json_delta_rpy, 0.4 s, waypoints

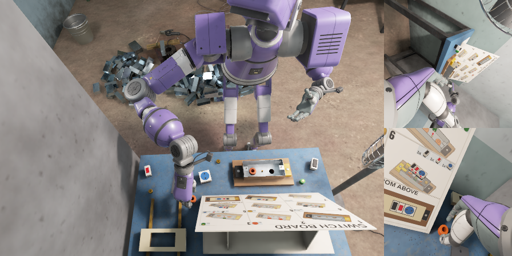R 552 -285 892, 2 9 -100, 97 -25 0, 22, tips 15 21 125, 15 72 126, 6 44 74, -10 40 66. L 214 158 952, 34 -63 70, -69 34 64, 96, tips 15 12 123, 21 -106 124, 4 -106 125, -13 -107 122. Base. Camera 758 -184 1732, -51 -10 -86, -1 99 -12

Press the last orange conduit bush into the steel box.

{"right": {"position": {"x": 0.1, "y": 0.2, "z": -16.0}, "thumb": {"thumb_x": 0.2, "thumb_y": 0.0, "thumb_z": 0.4}, "index": {"index_x": -0.1, "index_y": -0.1, "index_z": 0.0}, "middle": {"middle_x": 0.0, "middle_y": 0.0, "middle_z": 0.1}, "ring": {"ring_x": 0.0, "ring_y": 0.0, "ring_z": 0.1}}, "left": {"position": {"x": 0.2, "y": -0.1, "z": -0.2}, "thumb": {"thumb_x": 0.0, "thumb_y": -0.1, "thumb_z": 0.0}, "index": {"index_x": 0.0, "index_y": 0.1, "index_z": 0.0}, "middle": {"middle_x": 0.0, "middle_y": 0.1, "middle_z": 0.0}}, "base": {"forward": 0.2, "left": 0.1, "turn_left": 0.0}}
